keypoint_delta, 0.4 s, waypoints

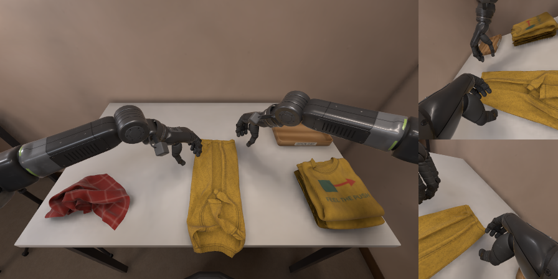R 128 464 454, -14 99 -5, -44 -2 90, 40, tips 15 19 124, 21 74 126, 3 74 125, -13 75 122, -27 77 109. L -63 458 362, 15 99 -4, -77 9 -63, 40, tips 15 -19 125, 21 -75 126, 4 -75 125, -13 -75 121, -27 -77 109. Base. Head 0 42. Camera 1349, 0 72 69, 100 0 0

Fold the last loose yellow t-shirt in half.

R483521535479497502500499500t500500500i500500500m500500500r500500500l500500500 L511517610527493470488503512t500500500i500500500m500500500r500501501l500500500 B500500500 E499500
